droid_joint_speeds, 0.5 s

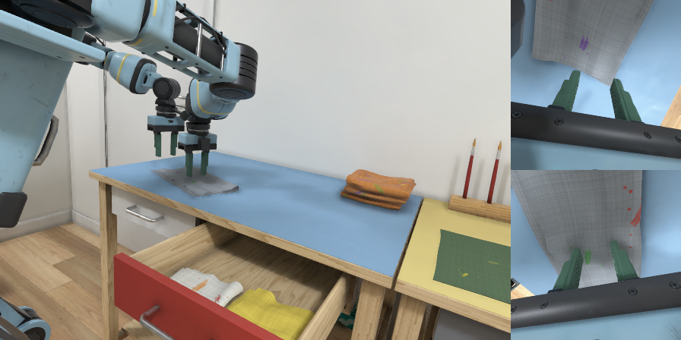R joints 100 4 -100 68 82 -75 -13, 529 11 811, 1 0 -100, 98 -19 1, 40. L joints 112 30 -110 91 89 -70 -36, 521 155 848, 1 0 -100, -99 12 -1, 44. Torso joints 442. Base. Camera -122 -685 1058, 79 57 -23, 60 -79 9

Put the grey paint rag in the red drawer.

[0.10, 0.10, 0.06, 0.03, 0.07, -0.09, -0.42, 0.54, 0.00, 0.00, 0.00, 0.00, 0.00, 0.00, 0.00, 0.60, 0.000, 0.000, 0.000, 0.000]
